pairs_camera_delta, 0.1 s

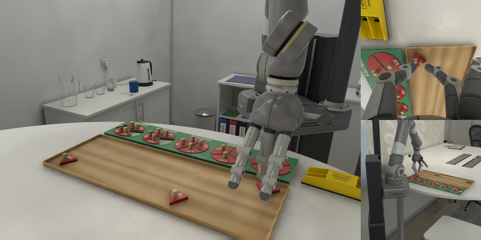R 193 109 662, -5 95 30, -54 23 -81, 20, tips 0 -23 176, 30 123 159, 0 20 178, -30 125 157. Base. Camera 393, 1 -94 -35

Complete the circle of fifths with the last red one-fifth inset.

position x=+0 y=+1 z=+0 grip=-1 thumb thumb_x=+0 thumb_y=+0 thumb_z=+0 index index_x=+0 index_y=+4 index_z=-3 middle middle_x=+0 middle_y=+0 middle_z=-1 ring ring_x=+0 ring_y=+0 ring_z=+0 | base forward=+0 left=+0 turn_left=+0.0
